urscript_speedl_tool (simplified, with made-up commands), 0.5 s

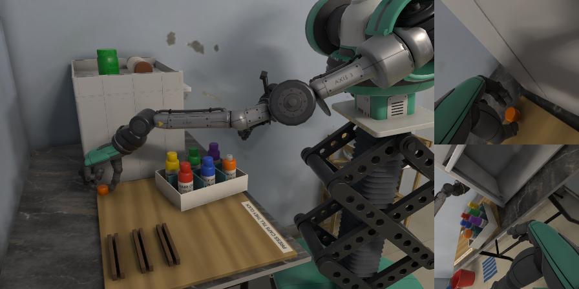R 140 346 1055, 12 20 -97, -93 37 -4, 96, tips 15 -12 123, 21 106 124, 4 106 125, -13 107 122, -28 104 102. L -291 410 756, -13 99 4, 99 13 -10, 34, tips 15 -22 124, 23 -71 125, 7 -71 125, -10 -40 66, -21 -39 60. Base. Camera 1146, 0 37 93, 100 -1 0

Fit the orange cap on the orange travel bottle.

right: speedl(in_tool([0.000, 0.000, 0.000, 0.00, 0.00, 0.00]), a=5)
right: rq_move(0)
right: set_thumb([0.000, 0.000, 0.000])
right: set_index([0.000, 0.000, 0.000])
right: set_middle([0.000, 0.000, 0.000])
right: set_ring([0.000, 0.000, 0.000])
right: set_little([0.000, 0.000, 0.000])
left: speedl(in_tool([0.000, 0.002, 0.008, 0.00, 0.00, 0.00]), a=5)
left: rq_move(204)
left: set_thumb([0.000, -0.016, 0.000])
left: set_index([0.000, 0.018, 0.000])
left: set_middle([0.000, 0.018, 0.000])
left: set_ring([0.000, 0.000, 0.000])
left: set_little([0.000, 0.000, 0.000])
set_base([0.000, 0.000, 0.000])
